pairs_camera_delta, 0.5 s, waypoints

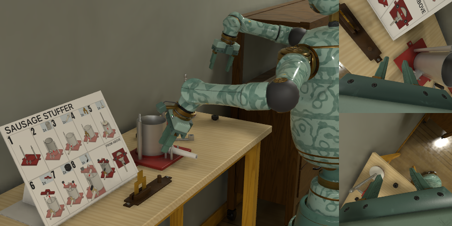R 222 -203 2327, -26 89 38, 91 10 39, 71. L -18 102 1686, -45 79 42, -17 -53 83, 35. Base. Camera 727, 0 -95 -31

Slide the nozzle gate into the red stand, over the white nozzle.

R: position x=+0 y=+0 z=+0 | L: position x=-51 y=+23 z=-117 rotation rx=-3.8 ry=-30.6 rz=-25.6 | base forward=+0 left=+0 turn_left=+0.0
